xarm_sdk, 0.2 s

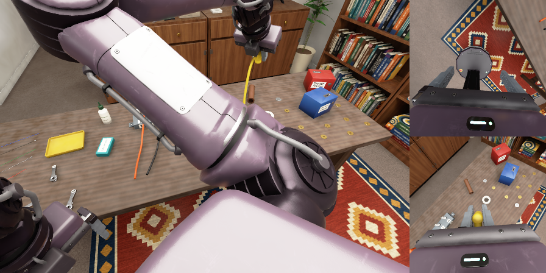R 214 -666 324, -3 -64 -76, -100 5 0, 19. L 305 -21 211, 0 0 -100, 0 -100 0, 110. Camera 82 -63 592, 32 -61 -73, -88 -47 0
right.set_servo_cartesian([214.0, -665.5, 324.1, -179.9, -40.1, -93.0])
right.set_gripper_position(147)
left.set_servo_cartesian([304.5, -21.3, 210.7, 179.9, -0.1, 0.0])
left.set_gripper_position(850)

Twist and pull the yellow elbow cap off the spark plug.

right.set_servo_cartesian([214.1, -665.4, 324.2, -179.9, -40.1, -93.0])
right.set_gripper_position(0)
left.set_servo_cartesian([304.4, -21.1, 210.8, 179.9, -0.2, 0.0])
